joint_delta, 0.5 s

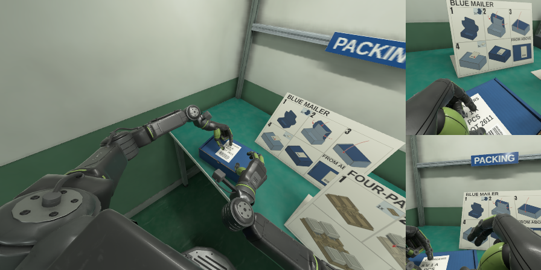R joints 30 12 -75 116 136 91 -68, 451 41 167, 71 38 -60, 69 -55 47, 42, tips 15 18 124, 24 75 126, 6 75 125, -10 41 66, -21 39 60. L joints 52 40 -55 72 103 -56 -7, 547 140 106, -32 -55 -77, -87 50 0, 17, tips 15 -25 124, 15 -69 125, 6 -44 74, -10 -41 66, -22 -39 59. Torso joints 456. Base. Camera 95 38 627, 63 31 -71, 45 -89 0

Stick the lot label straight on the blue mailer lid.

R494507541548540548465501t500500500i500500500m500500500r500500500l500500500 L459511508514503518477501t500500500i500500500m500500500r500500500l500500500 B500500500
